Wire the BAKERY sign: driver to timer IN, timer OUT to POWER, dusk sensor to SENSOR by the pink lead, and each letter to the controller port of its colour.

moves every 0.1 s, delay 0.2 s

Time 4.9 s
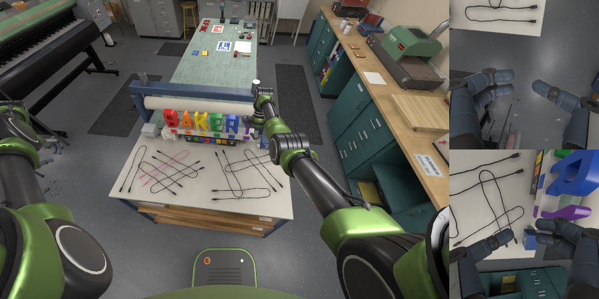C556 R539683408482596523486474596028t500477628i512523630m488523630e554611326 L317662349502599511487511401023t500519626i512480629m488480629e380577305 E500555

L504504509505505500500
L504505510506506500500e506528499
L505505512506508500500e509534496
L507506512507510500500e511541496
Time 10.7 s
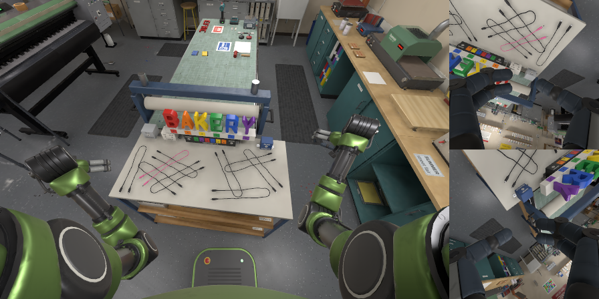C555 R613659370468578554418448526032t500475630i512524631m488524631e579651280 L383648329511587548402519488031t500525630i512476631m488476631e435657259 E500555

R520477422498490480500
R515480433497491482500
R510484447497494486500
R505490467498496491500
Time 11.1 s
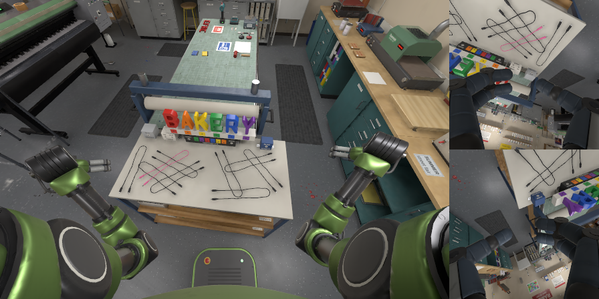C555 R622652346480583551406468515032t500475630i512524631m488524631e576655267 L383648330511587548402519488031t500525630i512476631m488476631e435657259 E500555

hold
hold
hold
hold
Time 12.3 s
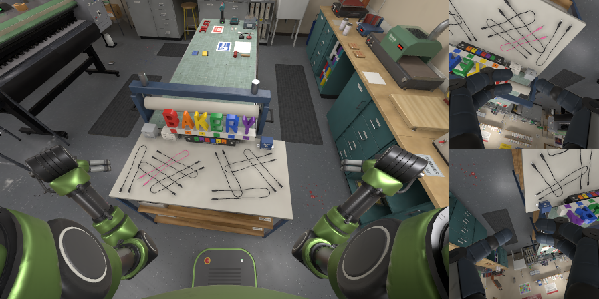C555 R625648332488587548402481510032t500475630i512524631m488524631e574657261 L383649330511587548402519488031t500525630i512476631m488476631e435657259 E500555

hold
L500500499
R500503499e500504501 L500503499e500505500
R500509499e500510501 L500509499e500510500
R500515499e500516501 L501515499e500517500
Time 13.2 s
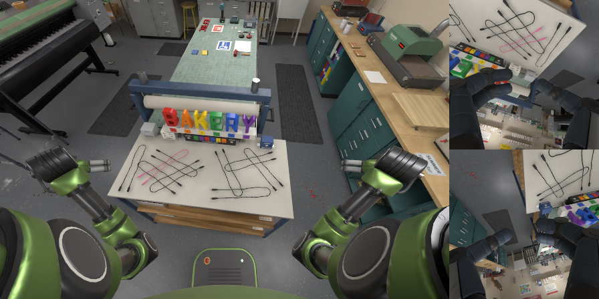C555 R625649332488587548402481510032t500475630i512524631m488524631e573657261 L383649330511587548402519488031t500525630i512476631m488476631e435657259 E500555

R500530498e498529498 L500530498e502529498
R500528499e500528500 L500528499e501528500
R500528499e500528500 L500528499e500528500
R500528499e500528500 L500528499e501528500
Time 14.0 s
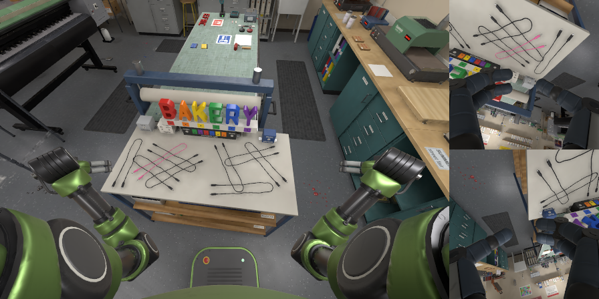C555 R625650331488587548402481509032t500475630i512524631m488524631e573658260 L383650330511587548402519488031t500525630i512476631m488476631e436658258 E500555

R500527499e500528501 L500527499e500528500
R500527499e500528501 L500527499e500528500
R500527499e501528501 L500527499e500528500
R500527499e500528501 L500527499e500528500
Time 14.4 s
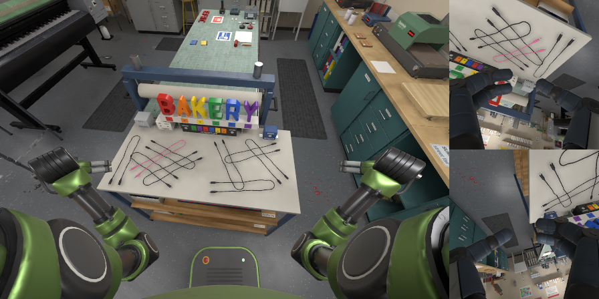C555 R625650332488587548402481510032t500475630i512524631m488524631e573658260 L383650330511587548402519488031t500525630i512476631m488476631e436658258 E500555

R500526499e501528501 L500526499e500528501
R500527499e500528501 L500527499e500528500
R500527499e500528501 L500527499e500528500
R500528499e500528500 L500528499e501528499
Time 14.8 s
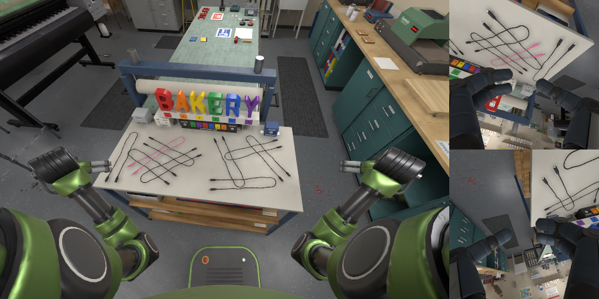C555 R625650332488587548402481509032t500475630i512524631m488524631e573658260 L383650330511587548402519488031t500525630i512476631m488476631e436658258 E500555

R500527499e500528500 L500527499e500528500
R500527499e500528500 L500527499e500528500
R500527499e500528500 L500527499e500528500
R500526499e501528501 L500526499e500528500
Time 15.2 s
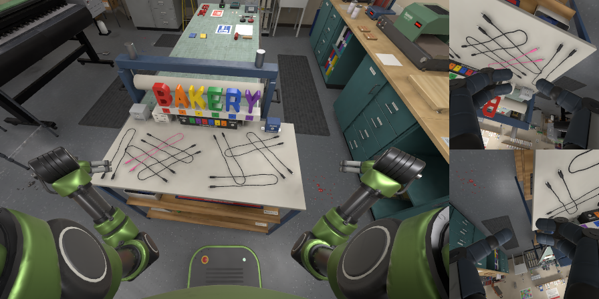C555 R625650332488587548402481509032t500475630i512524631m488524631e573658260 L383650330511587548402519488031t500525630i512476631m488476631e436658258 E500555

R500526499e501528501 L500526499e500528501
R500524499e502528503 L500524499e498528502
R500520499e503526504 L500520499e497526504
R500514499e503519503 L500514499e497519503
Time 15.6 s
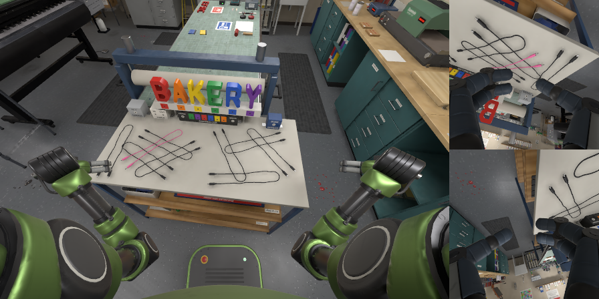C555 R625650332488587548402481509032t500475630i512524631m488524631e573657260 L383650330511587548402519488031t500525630i512476631m488476631e436658258 E500555

R500508499e502511502 Le498511502
hold
hold
hold
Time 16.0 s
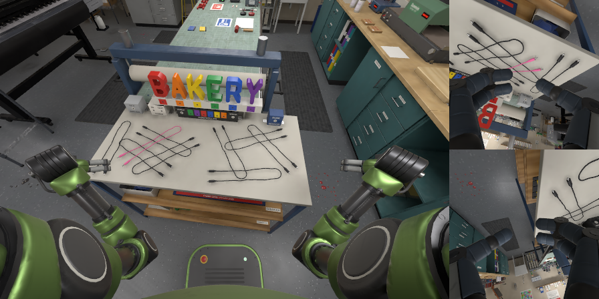C555 R625648332488587548402481509032t500475630i512524631m488524631e574657261 L383648330511587548402519488031t500525630i512476631m488476631e435657259 E500555

L500501499
B500502500
B501507499
B502514498
B503520498
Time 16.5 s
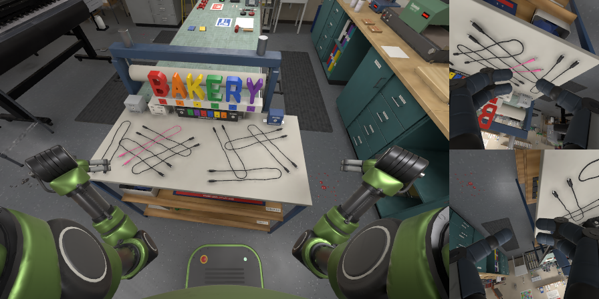C555 R625648332488587548402481509032t500475630i512524631m488524631e573657261 L383649330511587548402518488031t500525630i512476631m488476631e435657259 E500555

B504526498
L497501499 B505531497
B506536496
B506541495
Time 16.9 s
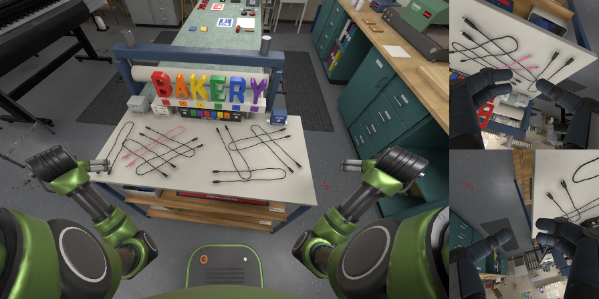C555 R625649332488587548402481509032t500475630i512524631m488524631e573657261 L382649330511587548402518488031t500525630i512476631m488476631e434657259 E500555

B507546494
B508551494
B509556494
R498499499 B509560494
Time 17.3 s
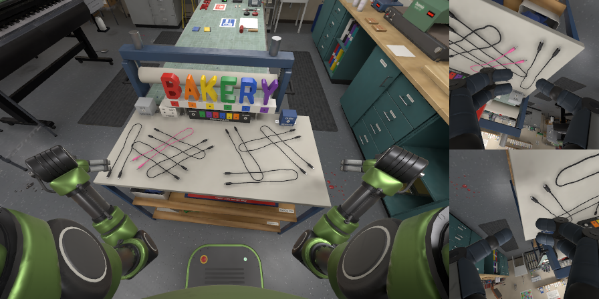C555 R625649332488587548402481509032t500475630i512524631m488524631e573657261 L382648330511587548402518488031t500525630i512476631m488476631e434657259 E500555

B510563493
B510566493
B511568492
B511571492
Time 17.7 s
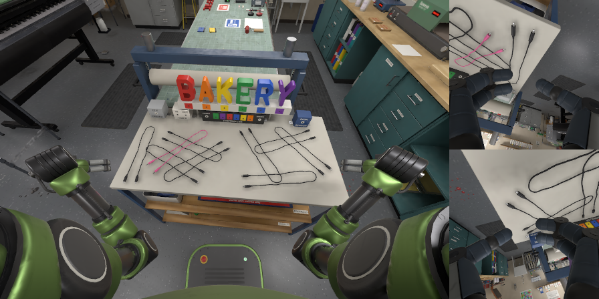C555 R625649332488587548402481509032t500475630i512524631m488524631e573657261 L382649330511587548402518488031t500525630i512476631m488476631e435657259 E500555

B511573492
B511575492
B512575491
B512576491
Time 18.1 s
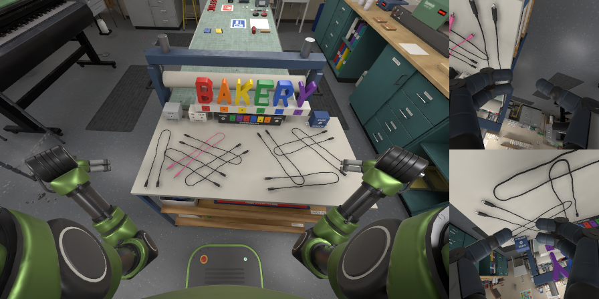C555 R625649332488587548402481509032t500475630i512524631m488524631e573657261 L382649330511587548402518488031t500525630i512476631m488476631e434657259 E500555

B512576492
B512575492
B512574492
B512573492
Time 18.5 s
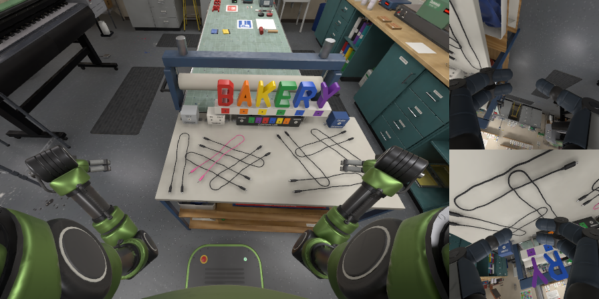C555 R625648332488587548402481510032t500475630i512524631m488524631e573657261 L383649330511587548402519488031t500525630i512476631m488476631e435657259 E500555

B511572492
B511569492
B510566492
B510563493
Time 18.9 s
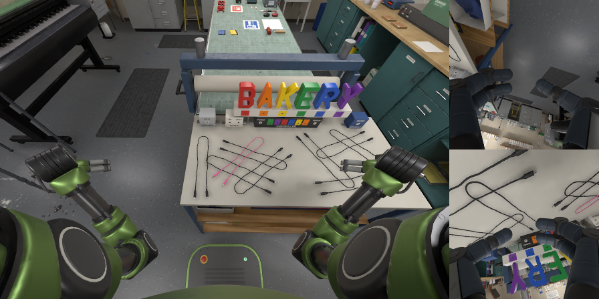C555 R625648332488587548402481510032t500475630i512524631m488524631e574657261 L383649330511587548402519488031t500525630i512476631m488476631e435657259 E500555

B509560494
B508555494
B508551494
B507547495
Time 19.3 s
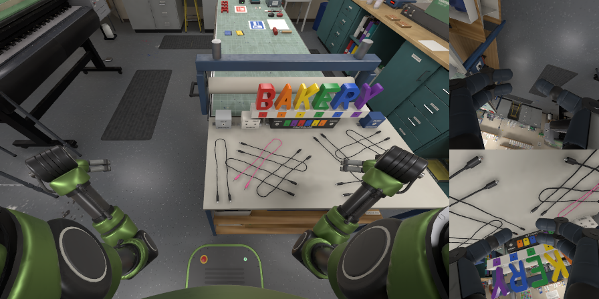C555 R625648331488587548402481510032t500475630i512524631m488524631e574657261 L383649330511587548402519488031t500525630i512476631m488476631e435657259 E500555

B507542495
B506536496
B505531496
B503526497
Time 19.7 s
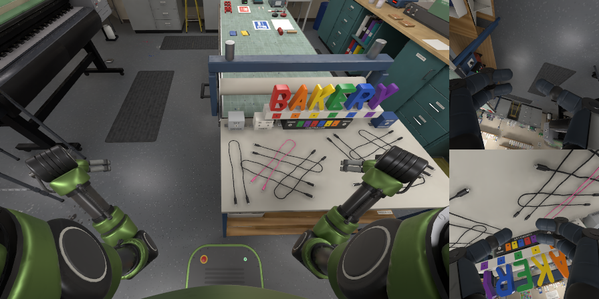C555 R625648331488587548402481510032t500475630i512524631m488524631e574657261 L383649330511587548402519488031t500525630i512476631m488476631e435657259 E500555

B503520498
B502514499
B501508499
hold
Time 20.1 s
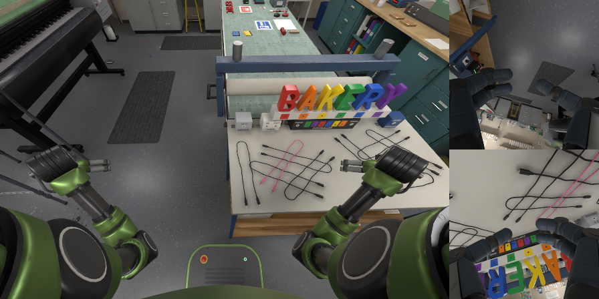C555 R626648331488587548402481510032t500475630i512524631m488524631e574657261 L383649330511587548402519488031t500525630i512476631m488476631e436657259 E500555

hold
hold
hold
hold
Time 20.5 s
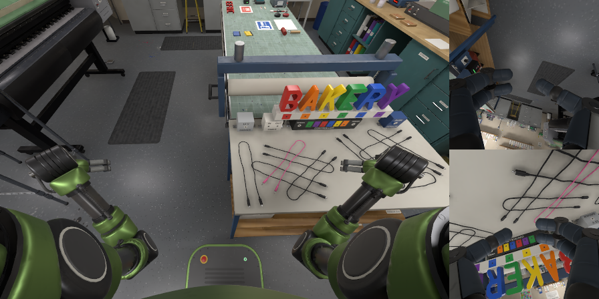C555 R625648331488587548402481510032t500475630i512524631m488524631e574657261 L383649330511587548402519488031t500525630i512476631m488476631e435657259 E500555

hold
R490499507498493498500
R480501517497485496500
R465506531495476494500
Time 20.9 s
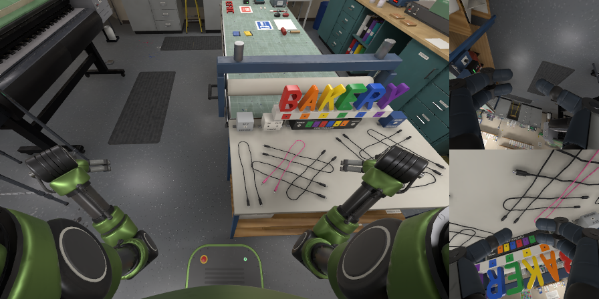C555 R625648331488587548402481509032t500475630i512524631m488524631e574657261 L383649330511587548402519488031t500525630i512476631m488476631e435657259 E500555

R453512542493469492500
R444518549493466491500
R440522552493465490500
R439524552494466490500
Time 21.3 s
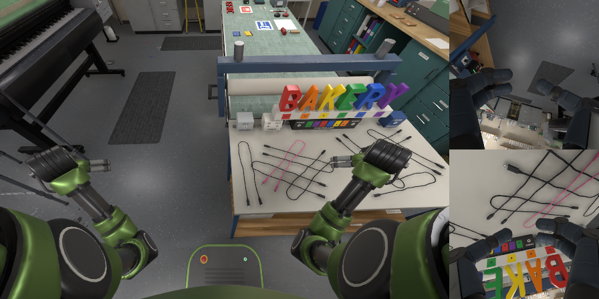C555 R616650339483590541401486490032t500475630i512524631m488524631e572657263 L383649330511587548402518488031t500525630i512476631m488476631e435657259 E500555

R439526552494466491500
R440527551495467491500
R440529551495467491500
R440530551495467491500
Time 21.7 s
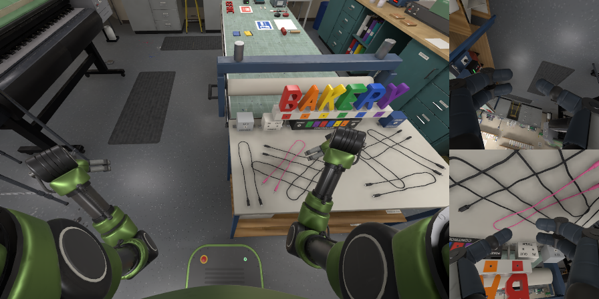C555 R597658355481595526411495455032t500475630i512524631m488524631e568656268 L383649330511587548402519488031t500525630i512476631m488476631e435657259 E500555

R441532551495466490500
R442535550495466490500
R445537547496466490500
R455536537497471492500
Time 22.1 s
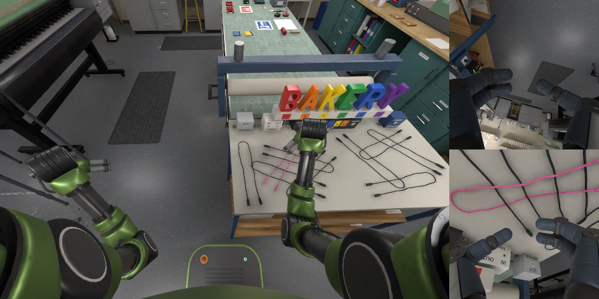C555 R579667371484598513433499426032t500475630i512524631m488524631e564654276 L383649330511587548402519488031t500525630i512476631m488476631e435657259 E500555

R467532526498478494500
R482522515499486497500
hold
hold
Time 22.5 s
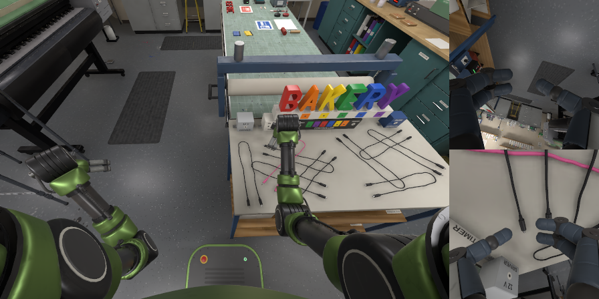C555 R564677383490599504458500409032t500475630i512524631m488524631e560651284 L383649329511587548402519488031t500525630i512476631m488476631e435657259 E500555

hold
hold
hold
hold
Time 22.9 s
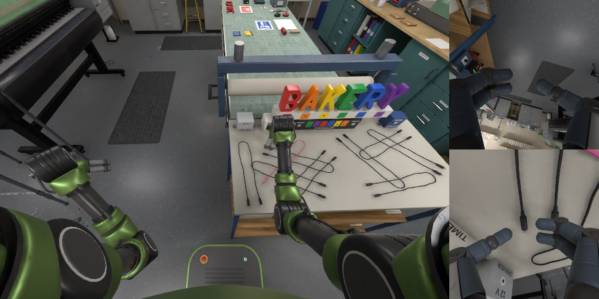C555 R561682386492600503467500406032t500475630i512524631m488524631e560651285 L383649329511587548402519488031t500525630i512476631m488476631e435657259 E500555

hold
R501499500
hold
hold
R501499500
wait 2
R501509498t500505500i500495500m500495500
R502519498
R502523498t500505500i500495500m500495500
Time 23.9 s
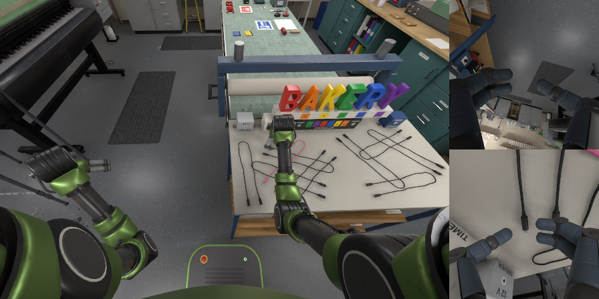C555 R561682386491600503467500406032t500475630i512524631m488524631e560651285 L383649330511587548402519488031t500525630i512476631m488476631e435657259 E500555

R501519498t500503498i500498499m500498499
R501513498t500501500
R500510498t500501500i500499500m500499500
R500508498
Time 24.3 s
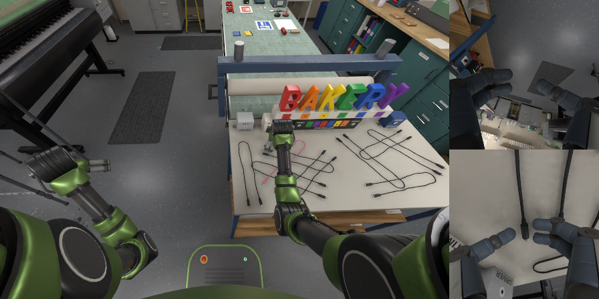C555 R562687386491600503467500406022t500480629i512519631m488519631e560651283 L383649330511587548402519488031t500525630i512476631m488476631e435657259 E500555

R500506498
R500505497500499500500
hold
hold
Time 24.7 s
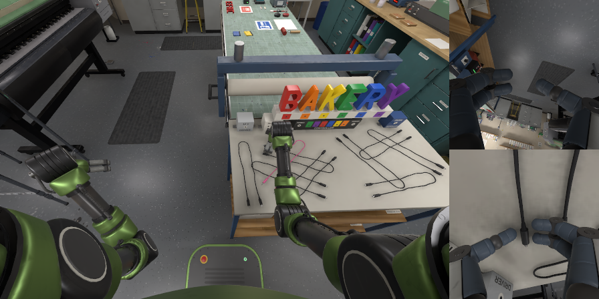C555 R562690386492600503467500406020t500481629i512518630m488518631e560652283 L383649330511587548402519488031t500525630i512476631m488476631e435657259 E500555

hold
R500505498
R500506497t500503501i500496501m500496500
Rt500504501m500495500
R500506497i500496501m500495500
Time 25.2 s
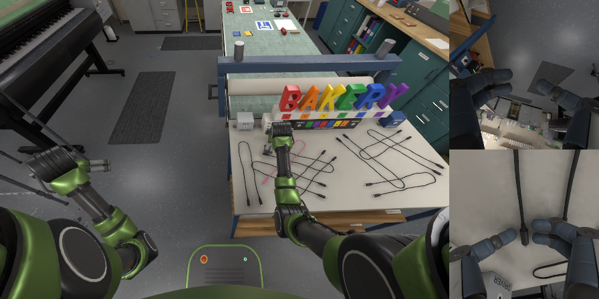C555 R562690386492600504467501405019t500481628i512518630m488518631e560652283 L383649330511587548402519488031t500525630i512476631m488476631e435657259 E500555

Rt500503501i500496501m500495500
Rt500503501i500496501m500495500
Rt500503501i500496501m500495500
Rt500498502i500496501m500500499
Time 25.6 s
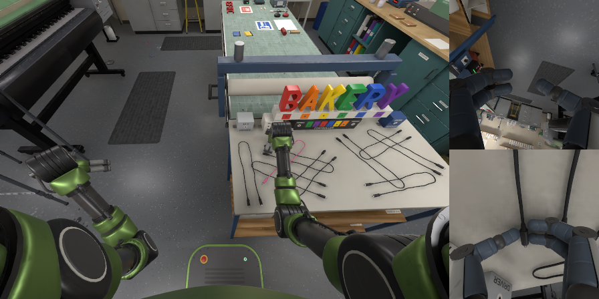C555 R562690386492600504467501405009t500486628i512512630m488512631e560652283 L383649330511587548402519488031t500525630i512476631m488476631e435657259 E500555

Rt500502499i500498499m500497498
Rt500511493i500492495m500490494
Rt500519486i500486491m500483490
Rt500520485i500485491m500482489
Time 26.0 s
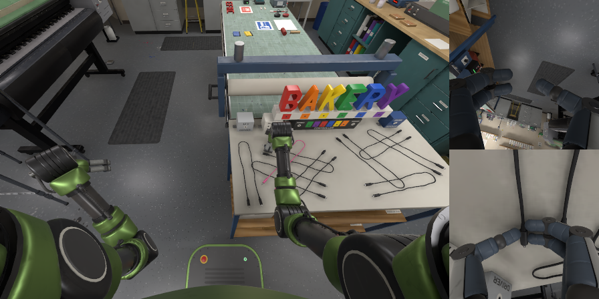C555 R562690386492600504467501405006t500487628i512510629m488511630e560652283 L383649330511587548402519488031t500525630i512476631m488476631e435657259 E500555

Rt500518487
R501504498500500500500
Rt500516489
Rt500513492i500487494m500484491
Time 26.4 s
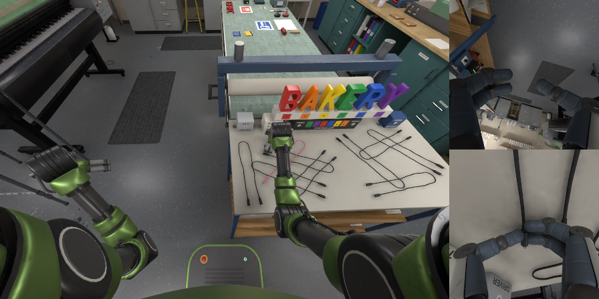C555 R562690386492600503467500405002t500491624i512509628m488510630e560652283 L383649330511587548402519488031t500525630i512476631m488476631e435657259 E500555

Rt500511494i500489495m500486492
Rt500509495i500491496m500488493
Rt500507497i500493497m500490494
Rt500505499i500494499m500492496
Rt500504500i500496499m500493497
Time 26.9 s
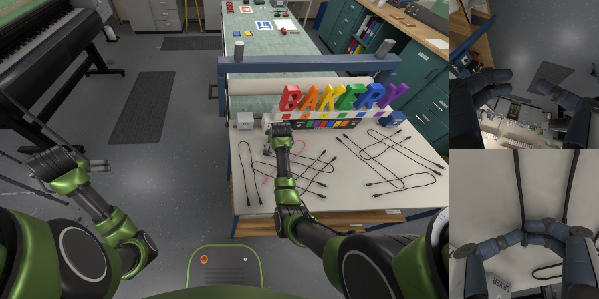C555 R562690386492600503467501405002t500491625i512509628m488510630e560652283 L383649330511587548402519488031t500525630i512476631m488476631e435657259 E500555

hold
R501500499500500500500t500506497i500495498m500492496
Rt500507497i500494498
Rt500508496m500491495
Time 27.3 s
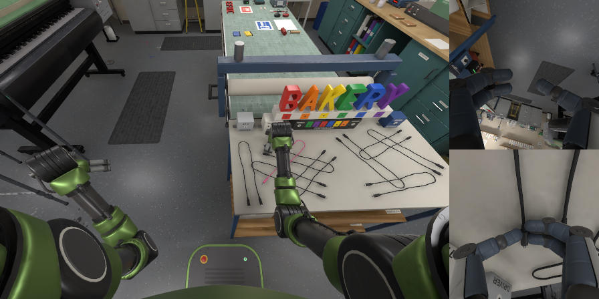C555 R562690386492600504467501405004t500489627i512509629m488510631e560652283 L383649330511587548402519488031t500525630i512476631m488476631e435657259 E500555

Ri500493497
R501499499m500490495
Rt500509495i500492496
hold
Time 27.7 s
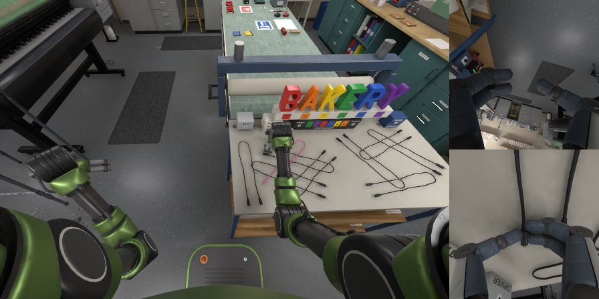C555 R562690386492600503467501405003t500489627i512509629m488510631e560652282 L383649330511587548402519488031t500525630i512476631m488476631e435657259 E500555

Rt500510494m500489494
Ri500491495
R500500499t500508495i500493496m500491494
Rt500502499i500499499m500497497
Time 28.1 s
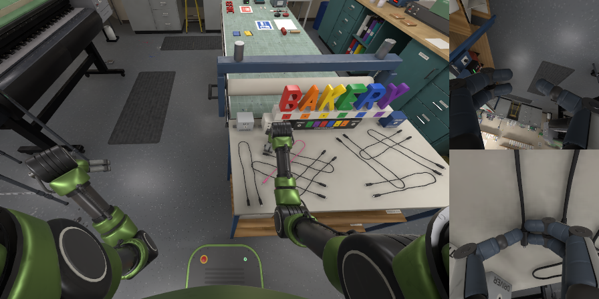C555 R562690386492600503467501405003t500490627i512509629m488510631e560652282 L383649330511587548402519488031t500525630i512476631m488476631e435657259 E500555

Rt500495502i500505501m500504499
Rt500494503i500507501m500506500
Rt500493503i500507501m500506500
Rt500497502i500502501m500501501
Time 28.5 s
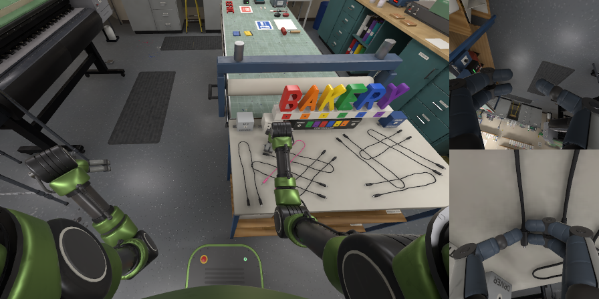C555 R562690386492600503467501405005t500488627i512510630m488511630e560652282 L383649330511587548402519488031t500525630i512476631m488476631e435657259 E500555

Rt500503501i500496500m500495500
Rm500495500
Rt500504500i500495500m500495500
Rt500504500i500495500m500498500
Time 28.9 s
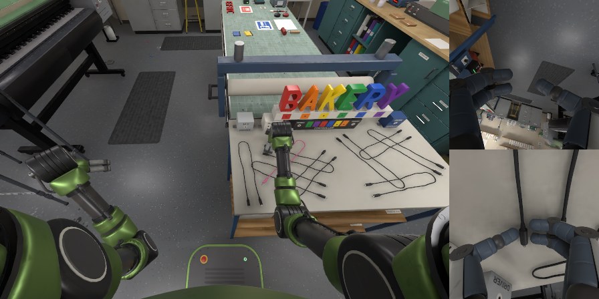C555 R562690386492600504467501405013t500485629i512515630m488514631e560652282 L383649330511587548402519488031t500525630i512476631m488476631e435657259 E500555

Rt500499500i500501500m500500499
Rt500509495i500493497m500492496
Rt500517488i500487492m500485492
Rt500522483i500483489m500482489
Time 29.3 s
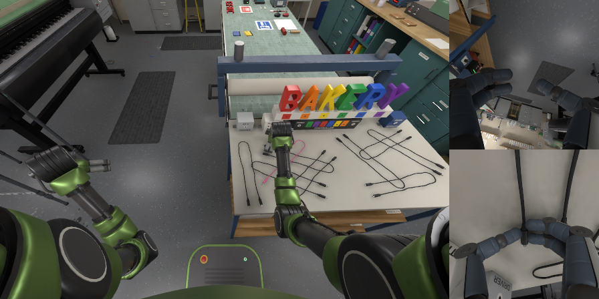C555 R562690386492600504467501405006t500488629i512511631m488512631e560652282 L383649330511587548402519488031t500525630i512476631m488476631e435657259 E500555

Rt500520484
Rt500517487i500484490
Rt500515489i500485491m500484490
hold
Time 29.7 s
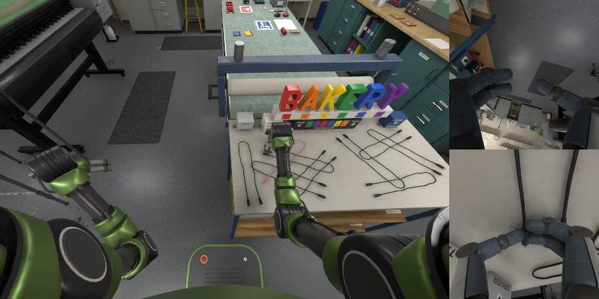C555 R562690386492600503467501405001t500492626i512510630m488511631e560652282 L383649330511587548402519488031t500525630i512476631m488476631e435657259 E500555

Rt500513492i500487493m500486492
Rt500510494i500489494m500488493
Rt500508495i500491495m500490494
Rt500506497i500493496m500491495
Rt500504499i500495497m500493497
Rt500502501i500497499m500496498
Rt500501501i500498499m500497498
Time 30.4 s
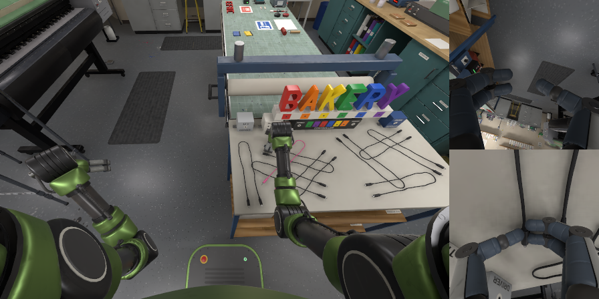C555 R562690386492600503467501405002t500491626i512510630m488511631e560652282 L383649330511587548402519488031t500525630i512476631m488476631e435657259 E500555

Rt500500501i500498499m500498498
Rt500497501i500501500m500501499
Rt500495501i500504500m500504500
Rt500494501i500505500m500505500
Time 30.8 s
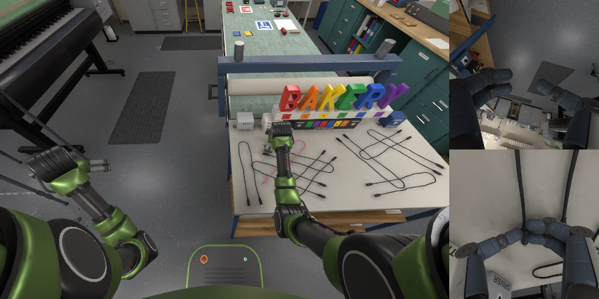C555 R562690386492600504467501405004t500489628i512511631m488511631e560652282 L383649330511587548402519488031t500525630i512476631m488476631e435657259 E500555

Rt500495501i500505500
Rt500495501i500505500
Rt500496501
Rt500498501i500501500m500499500
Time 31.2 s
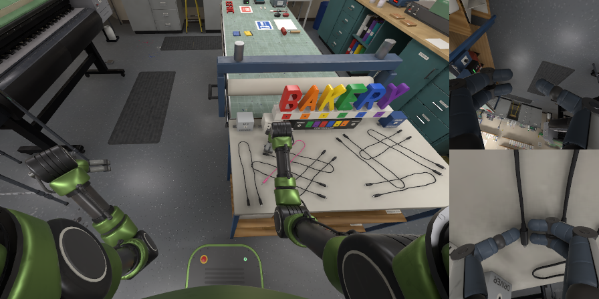C555 R562690386492600503467501405013t500485629i512514630m488515631e560652282 L383649330511587548402519488031t500525630i512476631m488476631e435657259 E500555

Rt500503501i500496500m500495500
Rt500504501
Ri500496501m500495500
Rt500504500i500495500m500495500
